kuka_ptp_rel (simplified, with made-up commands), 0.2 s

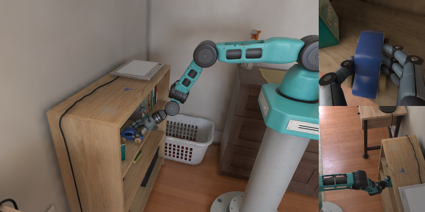R joints 0 91 72 -29 -34 56, 695 123 41, 74 39 -54, 47 -88 1, 35, tips 0 -29 121, 19 23 123, 0 20 123, -19 19 122. Camera 362 898 638, 23 -85 -47, -96 -28 4

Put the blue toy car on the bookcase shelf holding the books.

GRIP(35.8)
SET_thumb({thumb_x 0.0, thumb_y -4.8, thumb_z 0.6})
SET_index({index_x 0.0, index_y 3.5, index_z 0.5})
SET_middle({middle_x 0.0, middle_y 3.5, middle_z 0.5})
SET_ring({ring_x 0.0, ring_y 2.5, ring_z 0.5})
